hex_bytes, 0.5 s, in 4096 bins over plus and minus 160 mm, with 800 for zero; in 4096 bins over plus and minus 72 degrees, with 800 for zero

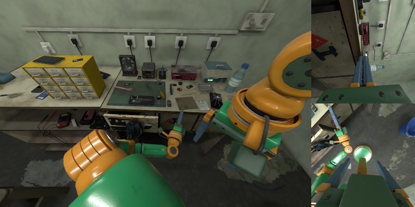R 147 273 93, 0 100 0, 70 0 -71, 80. L 151 487 369, 36 0 93, 1 -100 0, 1. Camera 492, 0 73 68, 100 0 0

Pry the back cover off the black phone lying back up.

8008008008008008000007FF8058008068007FAB28
